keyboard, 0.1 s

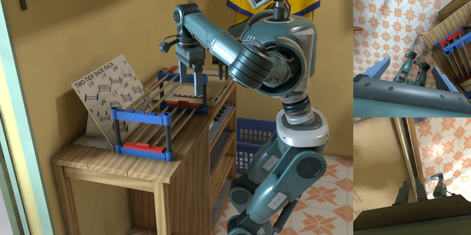R 209 721 2037, 0 100 0, 94 0 -35, 19. L 20 432 1165, 1 100 0, -34 0 94, 110. Base. Camera 784, -2 42 91, 100 5 0

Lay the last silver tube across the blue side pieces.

R> a1
